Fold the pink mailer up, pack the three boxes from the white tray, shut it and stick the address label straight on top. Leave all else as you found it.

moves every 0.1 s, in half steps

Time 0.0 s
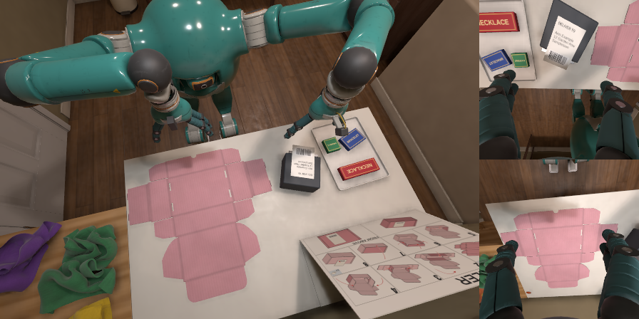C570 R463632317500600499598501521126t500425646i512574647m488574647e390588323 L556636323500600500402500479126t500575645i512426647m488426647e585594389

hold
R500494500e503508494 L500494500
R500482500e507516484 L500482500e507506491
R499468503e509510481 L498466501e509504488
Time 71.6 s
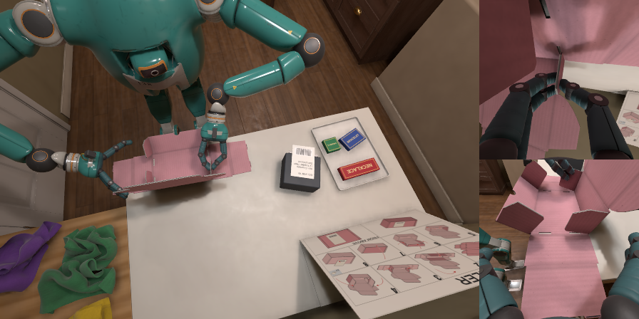C570 R409675307587549508516488402126t500398626i512600630m488602629e302612339 L479673309488555418599515496000t500507645i512493646m488492646e553620381

hold
L502506499497500499500
hold
hold
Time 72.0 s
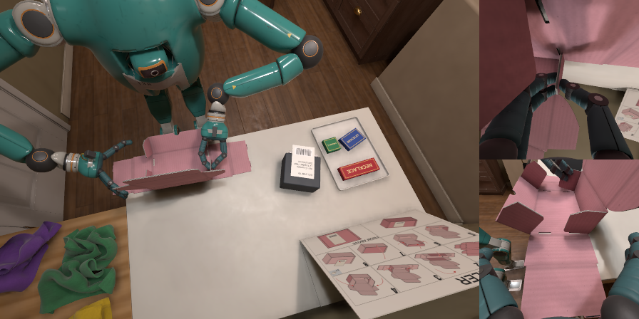C570 R409675307587549508516488402126t500398626i512600630m488602629e302612338 L478673310489553416599514495000t500507645i512493646m488492646e553622382

L502504496
R503502501 Lt500478487i500518491m500520490
R513508502e505518497 Lt500471480i500524486m500526485
R528516504501498497500e511534491 L503506498t500470479i500525486m500527485
R545522506500496496500e522542482 L503506501t500470479
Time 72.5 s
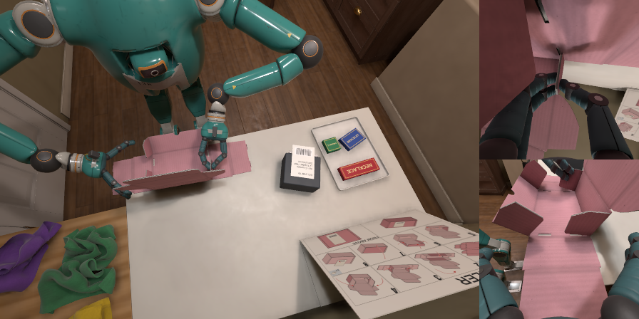C570 R412677308587549508516488402126t500398626i512600630m488602629e303616338 L479673310489553416599514495000t500506644i512493646m488492646e553622382

R558524508500496496500i500501499m500499500e532538472 L501508502
R559518509e534528471 L501508502
R553510511t500504504i500497502m500496503e530518473 L500510504
R540500509t500503503m500499501e525506479
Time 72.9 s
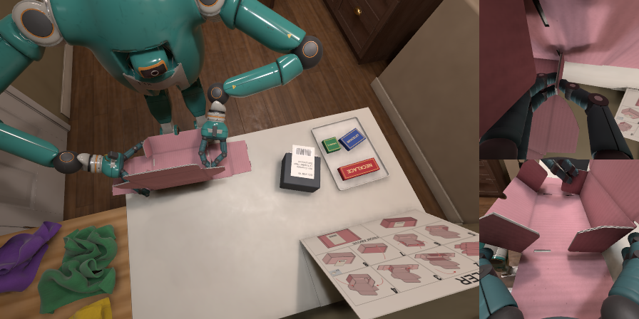C570 R424681310588547510518487402126t500399626i512600630m488599631e311622331 L478674311489552415599514495000t500506644i512493646m488492646e553623382

R527496507502500499500t500509507i500492506m500493505e518498483 L501508502
R516492504t500520512i500484510m500484510
R506492503503500501500t500531516i500475514m500475513 L500508500502500499500
R503490501504500502500i500477512m500479510 Lt500471480i500527484m500526485
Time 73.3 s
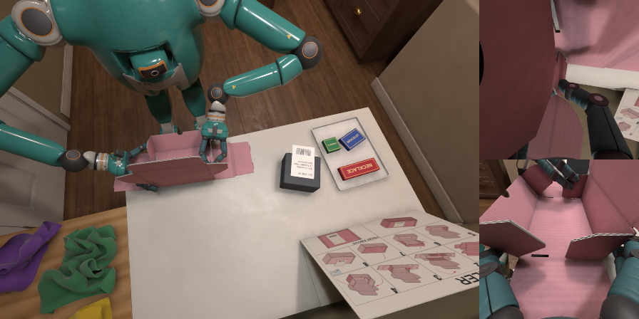C570 R428680311588547510518489402126t500413636i512590637m488584640e313622329 L479674311489552415599514496000t500506644i512492647m488493646e553623383

R500492500505500501500t500529511i500470511m500475508
R499494498505498501500t500523509i500476509
R498496497505498501500t500522508i500479507m500479506
R498496497505498501500t500513505i500489504m500487504 L499500498
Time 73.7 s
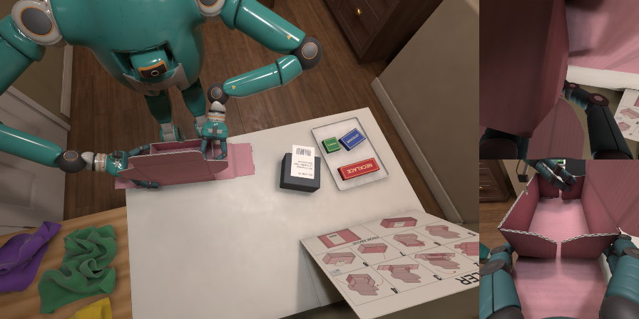C570 R428678311588547512517494402126t500424643i512576643m488574644e313620329 L479675311489552415599514496000t500506644i512492647m488493646e553624383

R497500495505498501500t500507503i500495503m500492503
R497502495505498501500t500503501i500499501m500498501
R497502495505498501500t500501501i500489504m500491503
R496504493505500501500t500510505i500481506m500484505
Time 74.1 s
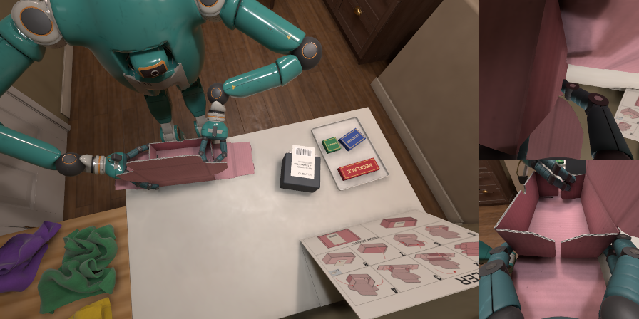C570 R427678310587547515518498402126t500420642i512577643m488575644e313621328 L478674311489552415599513496000t500506644i512492647m488493646e553623382

R496504493t500521508i500476507m500478506 Lt500471481i500528483
R497506495504500502500t500521508i500483505m500484504
R498508497t500518507i500486504m500487503
R496510498t500529509i500480505m500481504
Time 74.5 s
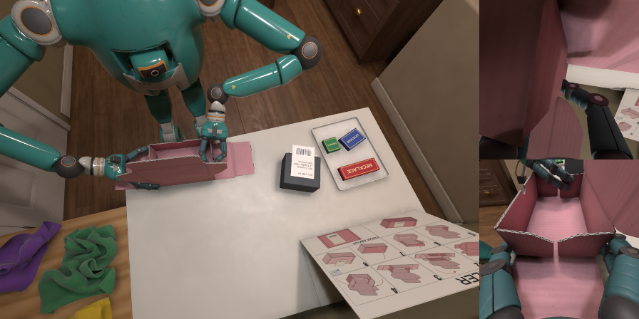C570 R427678309587547515518499402126t500419642i512571645m488570646e314621328 L478674311489552415599513496000t500506644i512492647m488493646e553623382

R496510498t500526508i500482504m500483503
Rt500524508i500484504m500484504
Rt500523508i500485504m500485504
Rt500522507m500486503
Ri500486503
Rm500487503
Ri500487503 Lt500472481i500529482
Rt500521507
R497508495t500520507i500488503m500488503
Rt500519507i500489503m500489503 L502502499502500499500t500476486i500524486m500520490
Lt500485493i500513494m500513494
Lt500511506i500489504m500486505
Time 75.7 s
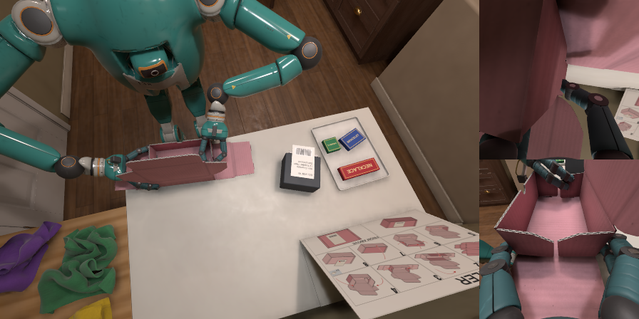C570 R427679309587547516519499402126t500419642i512571645m488570646e314622328 L478675311489552416599513496000t500506644i512492647m488492646e553623382

Lt500547508i500461506m500455506
Lt500563502i500438499m500446503
Lt500553495m500451496
Lt500526494i500471494m500471494
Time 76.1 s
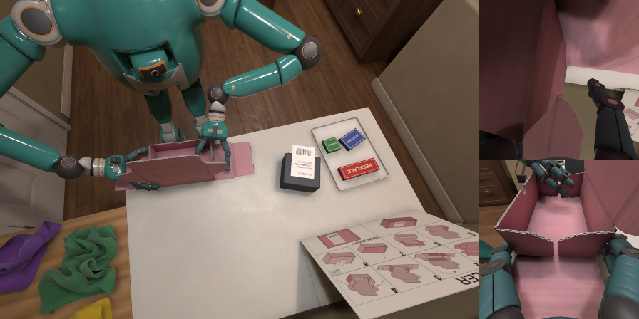C570 R427679308587547516518499402126t500419642i512572645m488570646e314621328 L479675311489553416599513496106t500563650i512438650m488441652e553623382

Lt500512496i500488496m500485495
Lt500506498
Lt500505498i500497499
Rt500520507i500489503 L502498499503500501500t500494499i500506499m500505499
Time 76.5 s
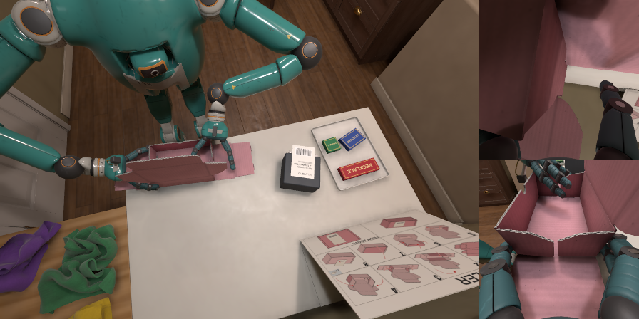C570 R427679308587547516518499402126t500419642i512572645m488571646e314621328 L479675311489553416599513496126t500575646i512427647m488427647e553623382

Ri500490503m500489503 L503494498507502500500t500488500i500512500m500511500
R498506497 L506486499514502501500t500488500i500511500m500511500
R497506490504500500500 L512476500524502505500t500491500i500511500m500511500e510432497
R494506482503498501500 L516466500531502505500t500493500i500511500m500511500
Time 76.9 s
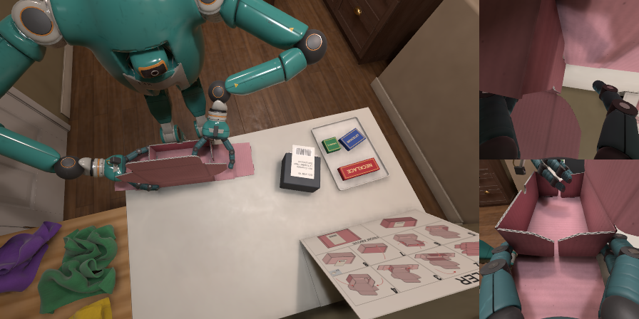C570 R427679308587547516519499402126t500420643i512572645m488571646e314622328 L480672311487561422599515496104t500561646i512440647m488440647e555615382

R493506476503496501500t500521507i500489503 L516462495535502505500t500494500i500511500m500511500
R492506467503494501500 L514460492536498507500t500494500i500511500m500511500
R494506462503492501500 L510456489537494508500t500494500i500511496m500511497
R494506462504494502500e518520492 L509458488539492507500t500493499i500512491m500511492
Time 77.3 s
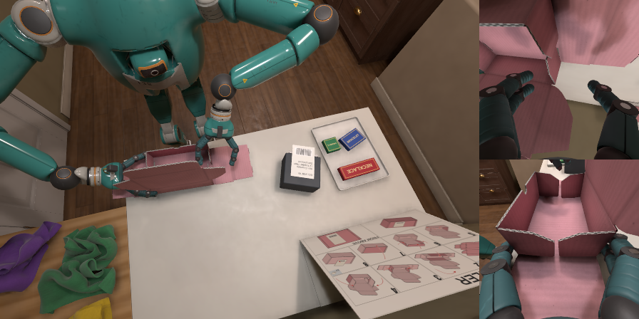C570 R425679302586546521524499403126t500420643i512573645m488571646e316624327 L483663310485579440598520502082t500554646i512455646m488454646e555598381

R492506463504494502500 L508464490538490506500t500492499i500513485m500512486
R490508464501494502500 L510474497537492504500t500491496i500505493m500508489
R493510469501496502500 L515484505539494503500t500491493i500504493
R497512479503498501500 L518490510539494500500t500491490m500502496
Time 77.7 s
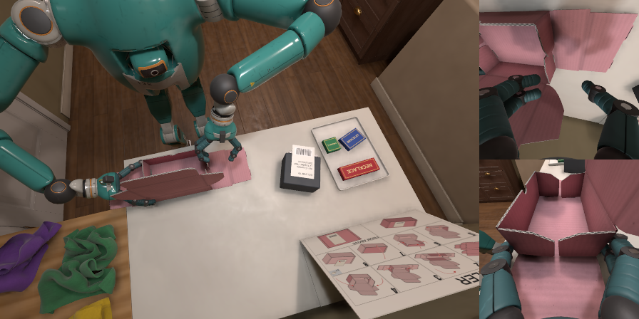C570 R424679295585547525528499404126t500420643i512573645m488571646e320627325 L486657310486592464597520514059t500543642i512466634m488467633e552590377

R497514488 L519496512538496501500
R497514495504500502500 L519498512536496502500t500496494
L518500510532496500500t500497495
L517504509525498499500t500497497
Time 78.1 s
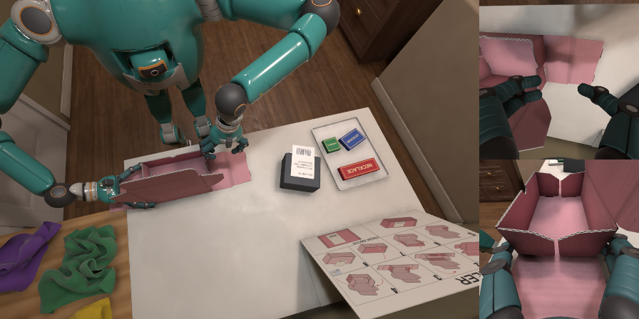C570 R424680293585546525529499404126t500420643i512572645m488572645e321628325 L490656313486598489596516522050t500535632i512468631m488468631e550589373

L515512505516498500500t500497501i500503499m500503499
L515516503509498499500t500499500i500499500m500499500
L514518501503500498500t500500499i500499500m500499500
L513518499t500500497
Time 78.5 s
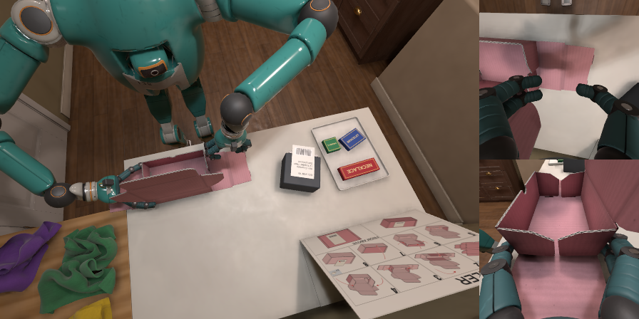C570 R424680293585546525529499404126t500420643i512572645m488572645e321628325 L493659315487599497596514523048t500533631i512468631m488468630e549591372

L513518499t500500498
L513516499
L513516499499500498500
L513518499501500497500
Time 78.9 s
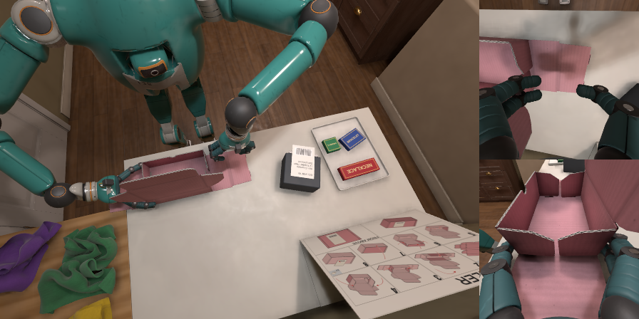C570 R424680293585546525529499404126t500420643i512572645m488572645e321628325 L496663315487599497596513523048t500533630i512468631m488468630e550592373

L514518501
L514518501
L513518499
L513518499
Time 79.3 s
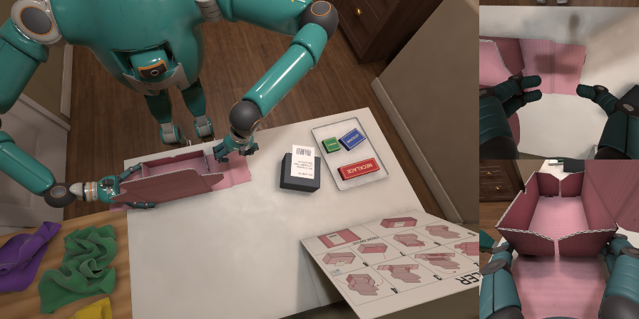C570 R424680293585546525529499404126t500421643i512572645m488572645e321628325 L499667315488599497596512523048t500533629i512468631m488468630e551594374

L513518499e502498503
L512518500501500497500
L512516500
L512518500
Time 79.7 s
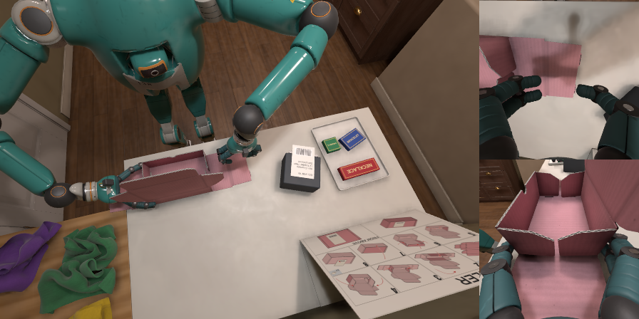C570 R424680293585546525529499404126t500421643i512572645m488572645e321628324 L502670315489599498597511523048t500533629i512468631m488468630e551594375

L513518499
L513516499
L512514500
L509512499
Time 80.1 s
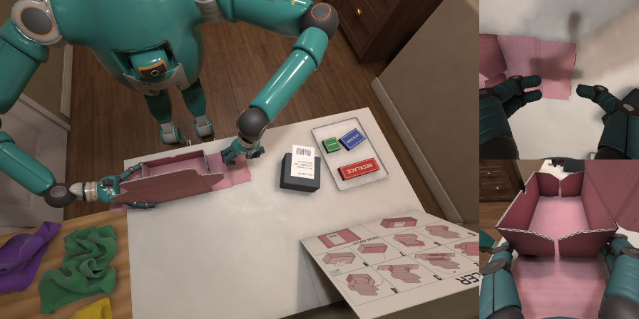C570 R424680293585547525529499404126t500421643i512572645m488572645e321628324 L505674315489599498597511523048t500533629i512468631m488468630e552595376

L506508499
hold
L500502500
hold
hold
